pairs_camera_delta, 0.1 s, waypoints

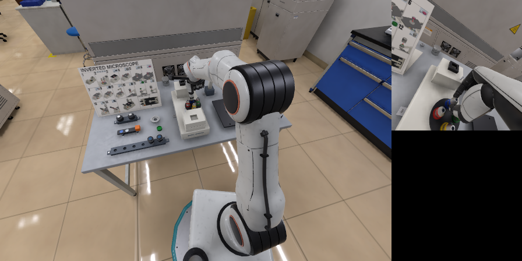R -24 -219 900, -1 59 81, 1 -81 59, 7, tips 22 46 176, 22 84 178, 10 64 89, -14 61 79, -31 60 72. Base. Camera 1435, 0 -60 -80

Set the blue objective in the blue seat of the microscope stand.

position x=+0 y=+0 z=+1 rotation rx=-0.7 ry=+0.3 rz=-0.3 grip=-7 thumb thumb_x=+0 thumb_y=+1 thumb_z=-1 index index_x=+0 index_y=-1 index_z=+0 middle middle_x=+0 middle_y=+0 middle_z=+1 ring ring_x=+0 ring_y=+0 ring_z=+1 little little_x=+0 little_y=-1 little_z=+2
